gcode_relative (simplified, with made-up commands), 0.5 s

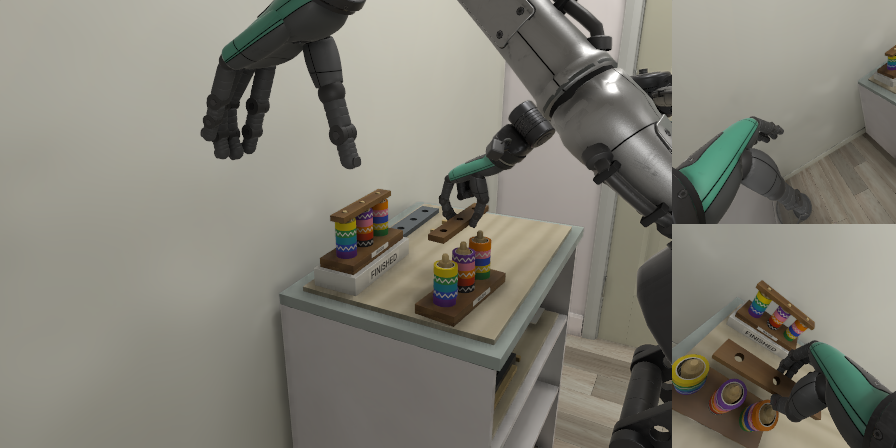R 468 -145 150, 5 -1 -100, 100 -8 5, 26, tips 15 24 124, 24 66 125, 6 66 125, -10 42 56, -22 42 51. L 406 436 422, 0 0 -100, -100 0 0, 96, tips 15 12 123, 21 -106 124, 4 -106 125, -13 -107 122, -28 -104 102. Base. Camera 105 811 532, 53 -77 -36, -83 -55 -5

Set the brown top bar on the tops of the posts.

T1 G91 G1 X-21.2 Y37.2 Z0.6 A-0.2 B0.2 C-1.7 S11.5
